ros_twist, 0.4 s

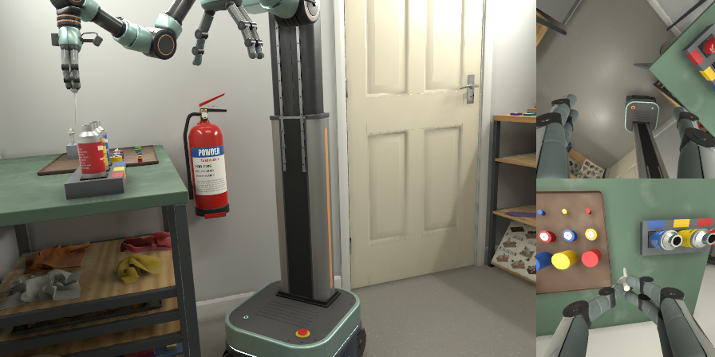R 571 -321 1111, 11 4 -99, 64 76 10, 1, tips 0 -11 145, 12 9 147, -12 6 146. L 595 232 1135, 0 0 -100, 0 -100 0, 126, tips 0 75 145, 12 -74 147, -12 -74 147. Base. Camera 1306 791 1058, -82 -54 -20, -54 84 -6

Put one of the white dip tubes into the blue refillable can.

right_twist: {linear: {x: 0.091, y: 0.210, z: 0.057}, angular: {x: 0.02, y: 0.05, z: -0.01}}
right_gripper: {position: 0.000}
right_thumb: {thumb_x: 0.000, thumb_y: 0.000, thumb_z: 0.000}
right_index: {index_x: 0.000, index_y: 0.000, index_z: 0.000}
right_middle: {middle_x: 0.000, middle_y: 0.000, middle_z: 0.000}
left_twist: {linear: {x: 0.000, y: 0.001, z: 0.000}, angular: {x: 0.00, y: 0.00, z: 0.00}}
left_gripper: {position: 0.126}
left_thumb: {thumb_x: 0.000, thumb_y: 0.000, thumb_z: 0.000}
left_index: {index_x: 0.000, index_y: 0.000, index_z: 0.000}
left_middle: {middle_x: 0.000, middle_y: 0.000, middle_z: 0.000}
cmd_vel: {linear: {x: 0.000, y: 0.000}, angular: {z: 0.000}}
